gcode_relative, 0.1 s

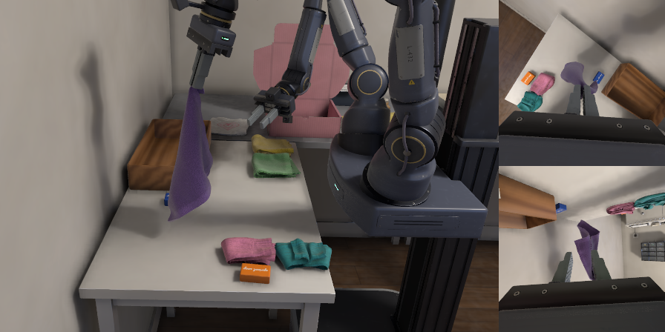R 385 -84 947, 54 78 -32, -82 57 0, 31. L 524 190 1128, 29 2 -96, 48 -87 12, 4. Base. Camera 440 1113 1371, -3 -91 -42, -100 2 3

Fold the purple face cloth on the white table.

T1 G91 G1 X-1.0 Y1.5 Z-0.1 A0.8 B-0.4 C-0.3 S31.2
T2 G91 G1 X-8.7 Y-10.9 Z2.9 A-1.0 B0.3 C2.1 S5.9
